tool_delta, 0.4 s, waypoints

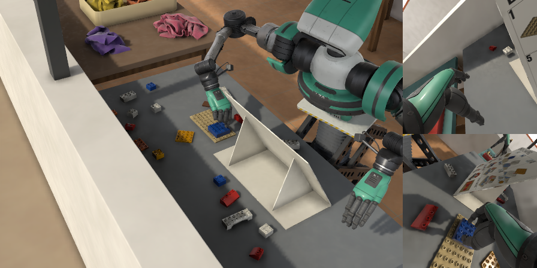R 88 1138 1485, 1 100 0, 53 0 -85, 21, tips 15 21 124, 15 71 126, 7 44 74, -10 40 66, -22 39 60. L 453 1042 943, 0 100 -1, 72 0 70, 96, tips 15 12 123, 21 -106 124, 4 -106 125, -13 -107 122, -28 -104 102. Base. Camera 1189, 0 63 78, 100 0 0

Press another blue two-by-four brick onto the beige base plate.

R500500508500500500501t501500500i500502500m499500500r500500499l500499500 L500500500 B500500500
